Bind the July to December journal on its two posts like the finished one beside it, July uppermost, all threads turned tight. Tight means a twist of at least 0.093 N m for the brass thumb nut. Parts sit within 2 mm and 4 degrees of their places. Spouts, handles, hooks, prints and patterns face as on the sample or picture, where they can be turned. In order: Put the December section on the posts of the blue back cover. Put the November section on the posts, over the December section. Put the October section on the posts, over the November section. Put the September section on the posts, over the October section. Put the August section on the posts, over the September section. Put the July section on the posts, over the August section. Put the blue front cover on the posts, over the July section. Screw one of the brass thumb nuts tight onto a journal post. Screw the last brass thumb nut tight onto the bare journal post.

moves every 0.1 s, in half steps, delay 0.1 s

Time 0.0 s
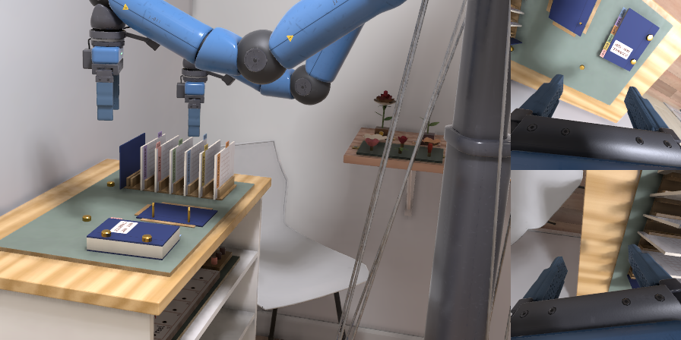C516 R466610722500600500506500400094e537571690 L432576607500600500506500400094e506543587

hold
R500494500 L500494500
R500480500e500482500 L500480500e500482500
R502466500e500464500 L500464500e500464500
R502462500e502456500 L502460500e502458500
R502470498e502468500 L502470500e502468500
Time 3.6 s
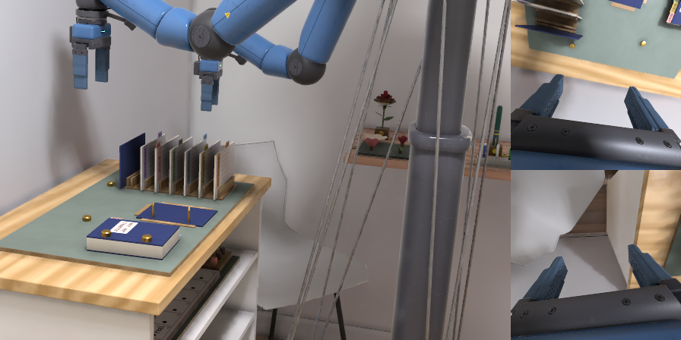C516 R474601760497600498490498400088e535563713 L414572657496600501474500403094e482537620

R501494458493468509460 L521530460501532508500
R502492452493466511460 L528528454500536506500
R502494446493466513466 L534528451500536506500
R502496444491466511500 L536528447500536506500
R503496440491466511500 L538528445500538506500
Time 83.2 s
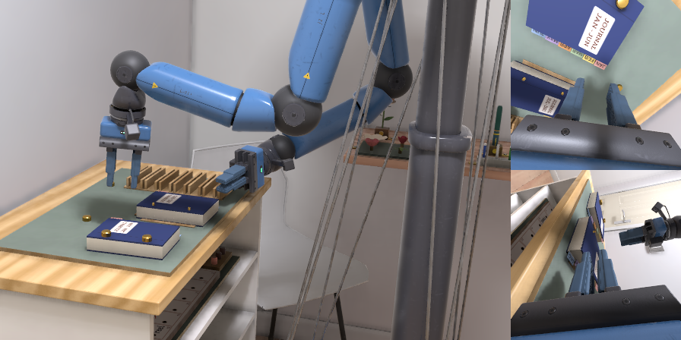C516 R487621644443519420491402484012e586566694 L437612606492599508401493488036e522567589

R470478520529490490500 L445510532495468492500
R460482523533490491500 L447510530494470494500
R454486524533488489500 L452510526496474494500
R448488526533488489500 L458508523496478494500
R444490528535488489500 L466504519496482496500
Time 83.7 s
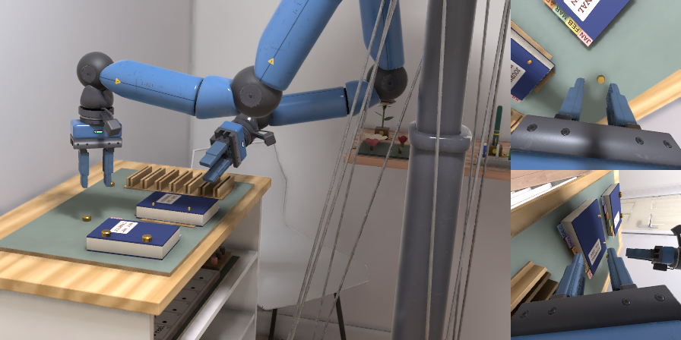C516 R477616650454546424485412455036e582567692 L423615614498600502408499461036e504560595

R440492527535488489500 L475504514498482498500
R438496529535486489500 L487502507500468500500
R435496531535486489500 L498500504500446500500
R435496531535488489500 L502500500500422500500
R435498531533486489500 L500500500500402500500
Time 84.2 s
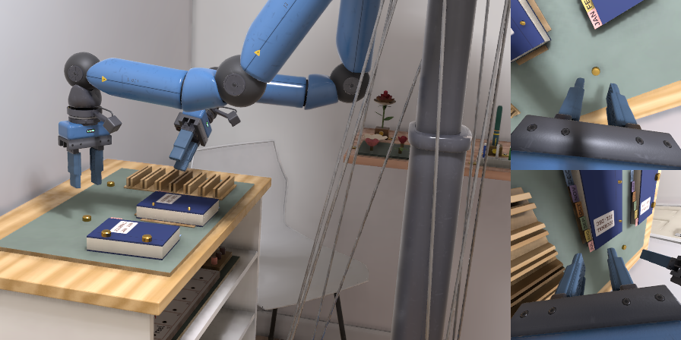C516 R459614658469573440484433427036e560569693 L419616617500600500428500431036e496556598

R435500531533486489500 L500500500500392500500
R433500533535486489500 L500500500500390500500
R435502531535486489500 L500498500500392500500
R437502531533488489500 L500498498500392500500
R441502532533488489500 L500500498500390500500
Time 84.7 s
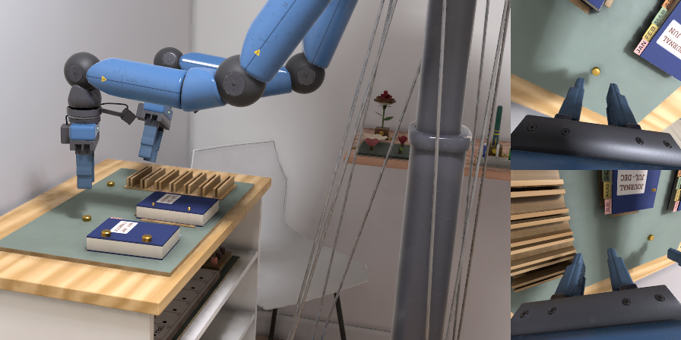C516 R441615667484592463489462408036e533564692 L418616617500600500521500402036e496556598

R444502530531488490500 L502500500500390500500
R446502528529488490500 L502498500500392500500
R450502526527488492500 L500498500500392500500
R456500525523490494500 L500500500500390502500
R462502521521492494500 L500500500500390502500
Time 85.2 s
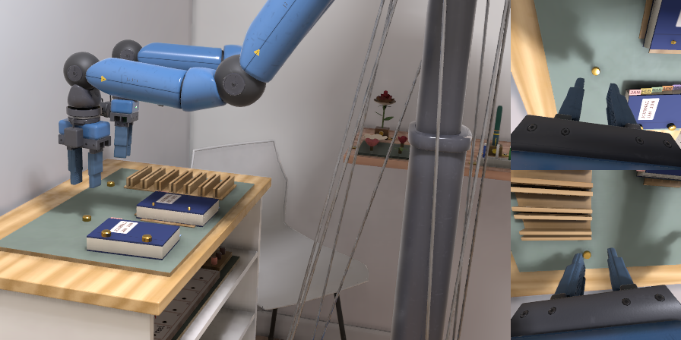C516 R426616675496599489498488401036e510553689 L418616617500600500595500468036e496556598

R471500516516494495500 L502500500500392500500
R477500512512496497500 L502498500500392500500
L502498500500390500500
R498498502 L500500500500394500500
L500500500500412500500
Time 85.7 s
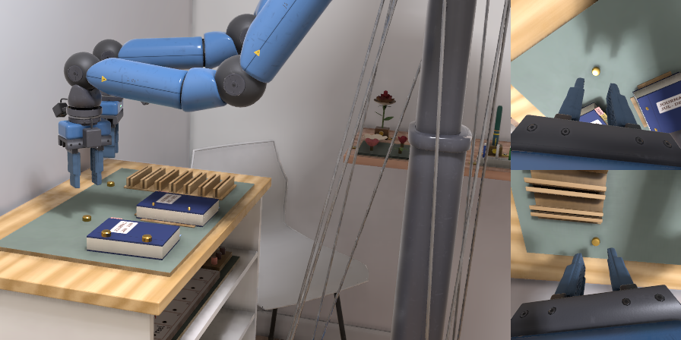C516 R420616678500600500502500400036e498543686 L418616617500600500575500566036e496556598

L502498500500434500500
L502498500500464500500
L500500500
hold
L500500500500500502500
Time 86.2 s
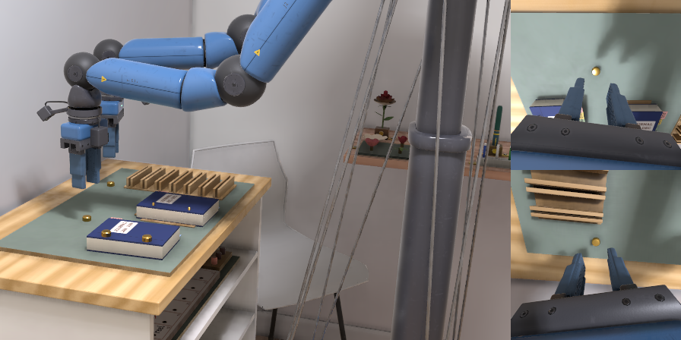C516 R420616678500600500501500400036e498543686 L418616617500600500543500590036e496556598

hold
L502498500500500500500
L500498500
hold
R500500500 L500502500
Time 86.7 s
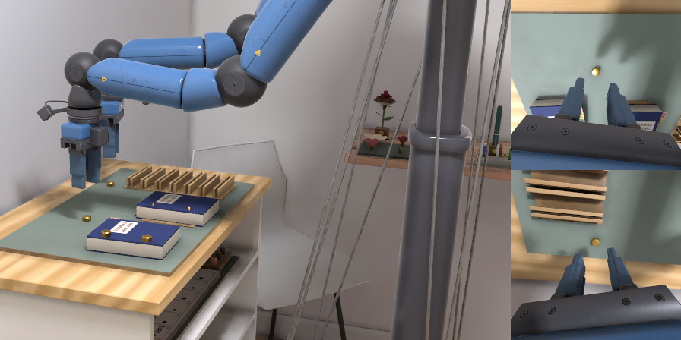C516 R420616678500600500501500400036e498543686 L418616617500600500543500590036e496556598

R500510500e500510500 L500510500e500510500
R500526500e500526500 L502524500e500526500
R500538500e500538500 L502536500e500538500
R500536500e500540500 L500538500e500540500
R500526500e500532500 L500528500e500530500
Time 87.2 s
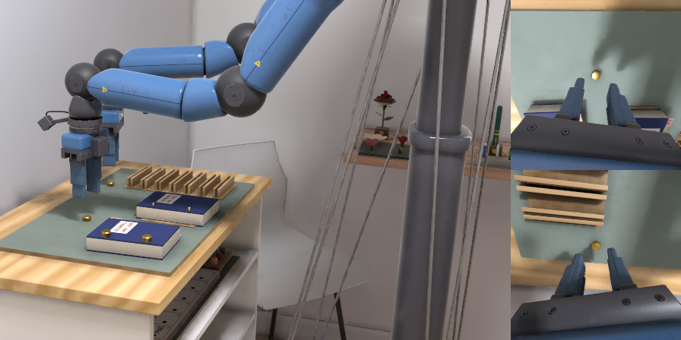C516 R420622678500600500501500400036e498548686 L419622617500600500543500590036e496561598

L500510500
hold
hold
hold
hold
